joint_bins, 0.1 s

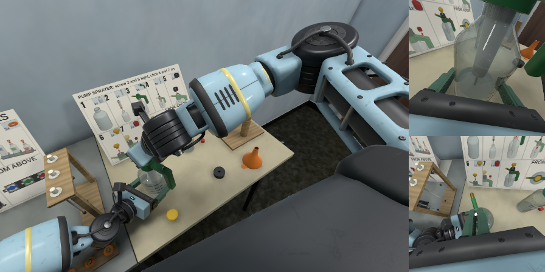R joints 117 23 -109 115 -132 59 80, 498 0 984, 56 31 -77, 49 -87 1, 6. L joints 80 31 -112 96 -47 -27 -62, 494 4 804, 59 -72 -36, -77 -63 1, 91. Torso joints 466. Base. Head -24 47. Camera 147 -32 1383, 62 -28 -74, -41 -91 0

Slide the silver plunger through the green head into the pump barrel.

128 128 128 128 128 128 128 1 128 128 128 128 128 128 128 196 128 128 128 128 128 128
